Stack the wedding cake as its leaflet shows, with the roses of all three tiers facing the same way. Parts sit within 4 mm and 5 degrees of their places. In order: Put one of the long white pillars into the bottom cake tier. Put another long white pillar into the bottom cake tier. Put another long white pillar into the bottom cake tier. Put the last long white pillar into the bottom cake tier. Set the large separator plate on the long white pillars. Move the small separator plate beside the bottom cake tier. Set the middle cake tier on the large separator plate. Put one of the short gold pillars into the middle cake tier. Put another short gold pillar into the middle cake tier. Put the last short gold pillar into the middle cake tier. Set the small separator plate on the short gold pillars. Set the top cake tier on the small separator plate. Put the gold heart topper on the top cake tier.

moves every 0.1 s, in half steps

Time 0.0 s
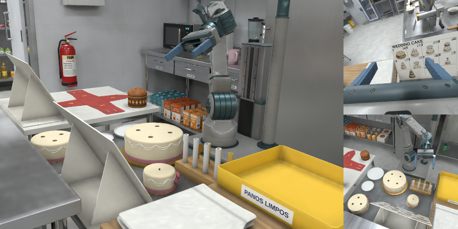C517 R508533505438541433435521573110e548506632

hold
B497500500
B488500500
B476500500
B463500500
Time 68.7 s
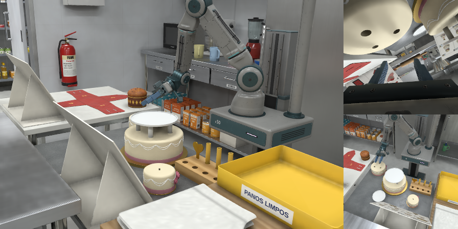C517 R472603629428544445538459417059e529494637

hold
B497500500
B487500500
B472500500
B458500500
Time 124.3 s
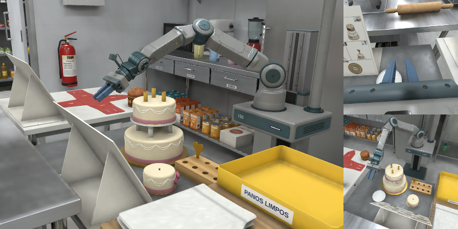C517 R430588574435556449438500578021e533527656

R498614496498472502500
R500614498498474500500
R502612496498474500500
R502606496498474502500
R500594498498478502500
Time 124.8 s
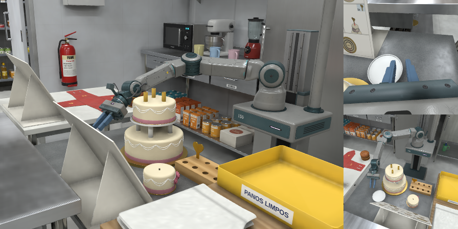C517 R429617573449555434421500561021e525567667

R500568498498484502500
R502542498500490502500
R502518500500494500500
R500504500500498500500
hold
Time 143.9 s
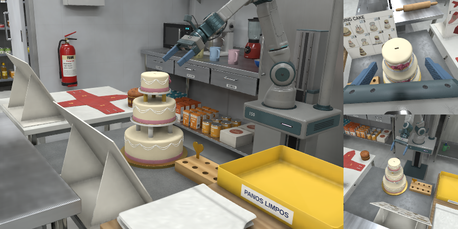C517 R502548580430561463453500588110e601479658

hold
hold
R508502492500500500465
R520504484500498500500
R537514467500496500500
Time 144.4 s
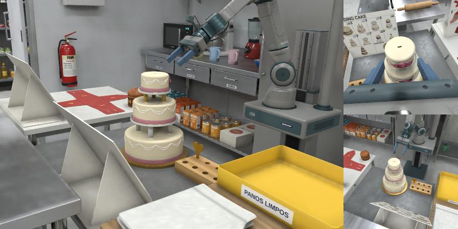C517 R504549578430561462452500588075e602478657

R549528457500494500500
R557550449500494500500
R557566449500494500500e481508476
R553580453500492498500
R545586459500492498500
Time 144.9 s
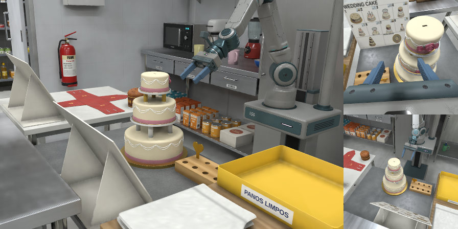C517 R518565565433561458447500585075e600479651

R541588463500494500500
R541590463500494500500
R539592465500494500500
R539592465500492500500
R539592465500492500500
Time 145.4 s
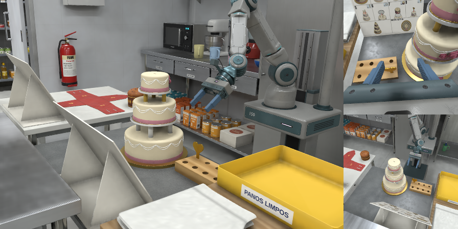C517 R529588556435561454442500581075e579490647

R537590467500494500500
R533584469500494500500
R531576473
R524554481500496500500
R516532490
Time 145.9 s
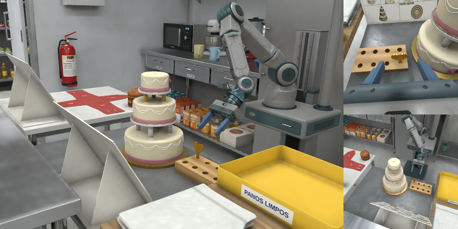C517 R537607549437561451438500579075e564506637

R506514496
hold
hold
R500500502
hold
R494506496
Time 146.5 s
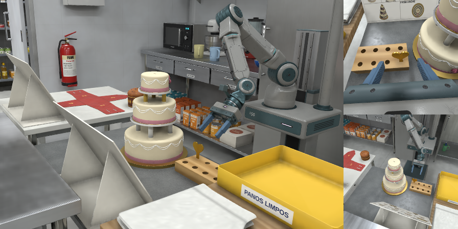C517 R537608549437561451438500579075e563508636

R486512488
R474522479
R465530473500500498500
R465532473
R469530477
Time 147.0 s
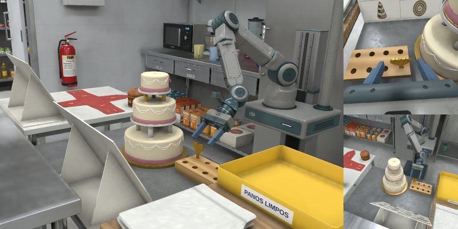C517 R530615543438561451438500579075e559514632

R478524480
R484518486
R492508494
hold
hold
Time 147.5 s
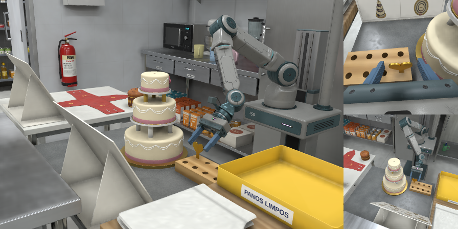C517 R527618540438561451438500579075e556519630

R500500500500498500460
R500500500500498500460
R500500500500500500460
R500500500500500500490
R500500500500500500490
R500500500500500500490
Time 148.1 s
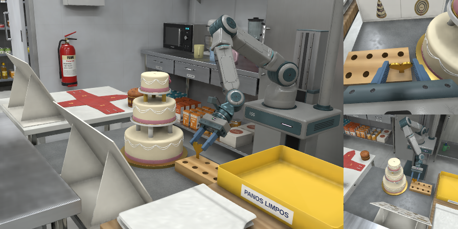C517 R527618540438561451438500578052e556519630

hold
hold
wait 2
R500486500
R500470500e510480510
R500452500e518466514
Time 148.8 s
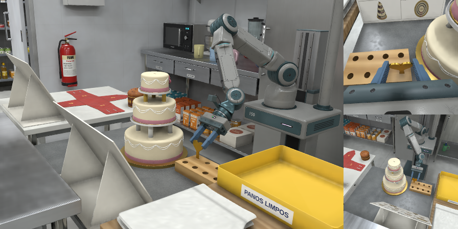C517 R527615540438561451438500578052e557517631

R500438500
R498418500
R498402500
R494392504500502500500
R488390506
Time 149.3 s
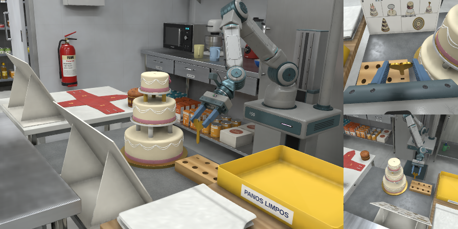C517 R526593541438561451438500579052e570500636

R482390510
R476392515e569444529
R472392517e565452529
R470392519e559458525
R468392519e549466525
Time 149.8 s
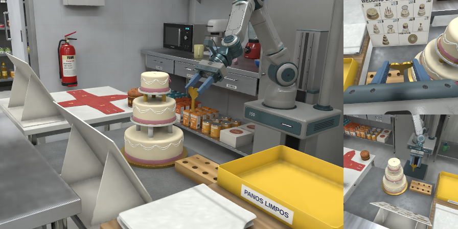C517 R520565545438562452439500579052e587486643

R468394519e535478529
R466396521500502502500e519488534
R464398523
R453408531
R439424539
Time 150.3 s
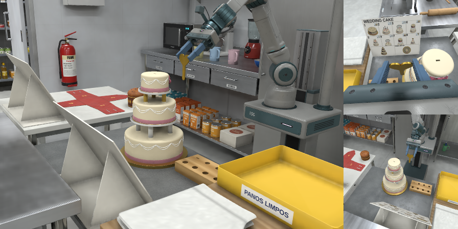C517 R511538550437561452439499580052e591483652

R421454550
R413480554
R417500552
R433512541
R459520527500502500500
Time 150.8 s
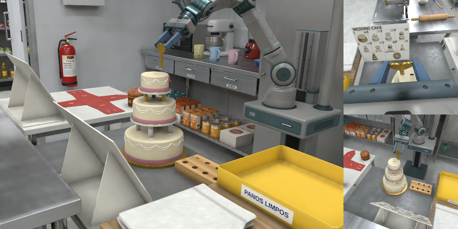C517 R490533563437562452439500579052e580489661

R482524512
R498516502
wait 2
R500500500
hold
R496500506
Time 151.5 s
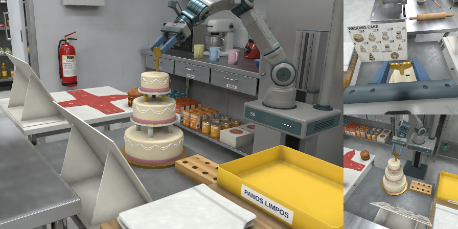C517 R488536564437562453440500580052e579490661

R492500512
R488502516
R490504518
R492506512500498500500
R496508506
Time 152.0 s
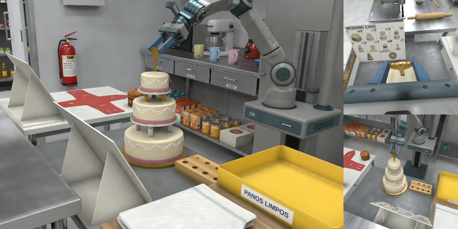C517 R486537568437562452439500580052e578491663

hold
hold
hold
R502500500
hold
hold
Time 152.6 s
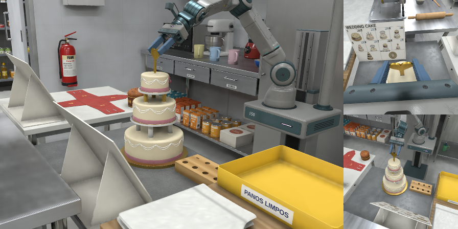C517 R486538568437562452439500579052e578491664

hold
R500502500
R500504500
R500506500
R500508500
R502512500
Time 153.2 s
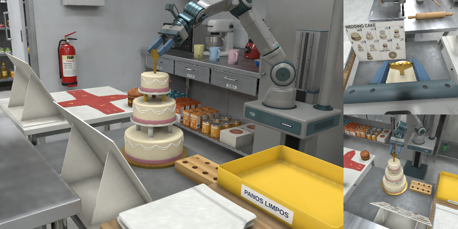C517 R486539568437562452439500579052e578491663

R502512500
R500512500
R500512500
R500512500
R500510500
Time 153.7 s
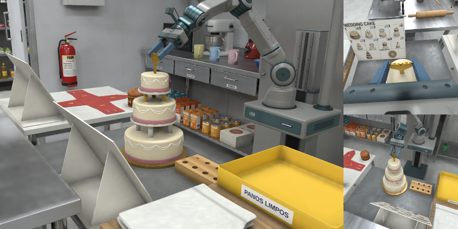C517 R486542568437562452439500579052e578491663

R500510500
R500512500
R500512500
R500510500
R500510500
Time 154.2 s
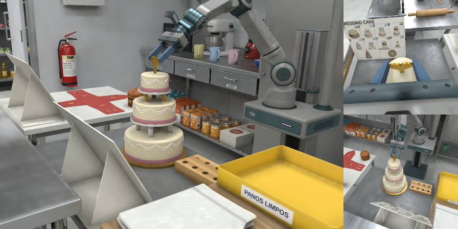C517 R486545568437562452439500579052e578491662

R500512500
R500512500
R500510500
R500510500
R500508500
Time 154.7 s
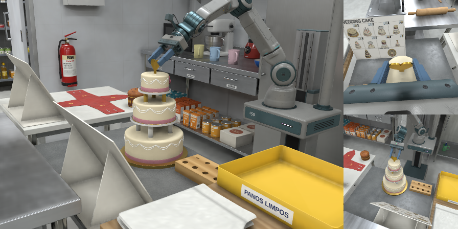C517 R486548568437562452439500579052e577491662

R500506500
hold
hold
R500500500
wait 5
R500500500500500500522
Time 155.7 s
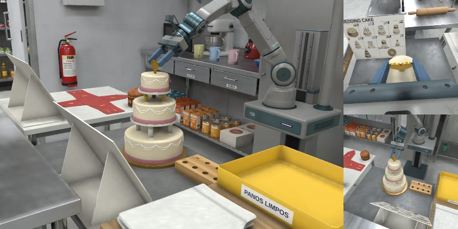C517 R486549568437562452439500579052e577491662

hold
hold
hold
R504496504
R510488510
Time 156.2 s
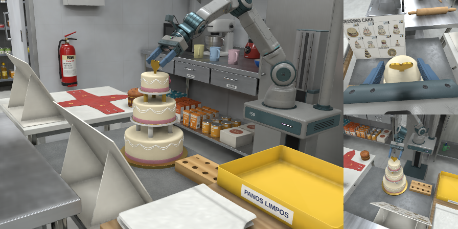C517 R486549568437562452439500579074e578491662

R522472518
R537454527498500500500
R543434531
R541416531
R535410525500500500500
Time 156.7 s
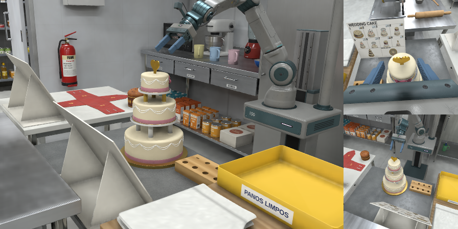C517 R495535575437561452439500579074e588485669

R528412521
R522428518
R514452512
R508474506
hold
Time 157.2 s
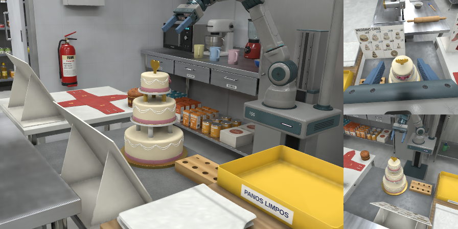C517 R500519579437561452439500579074e594483674

hold
hold
hold
hold
hold
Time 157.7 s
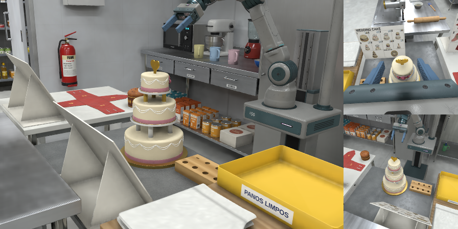C517 R500519579437561452439500579074e594483674

hold
hold
hold
hold
hold
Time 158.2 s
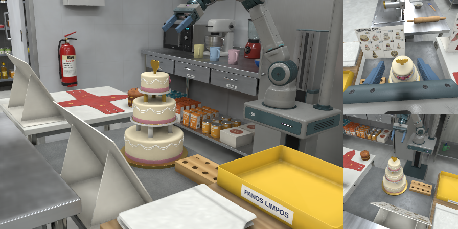C517 R500519579437561452439500579074e594483674

done
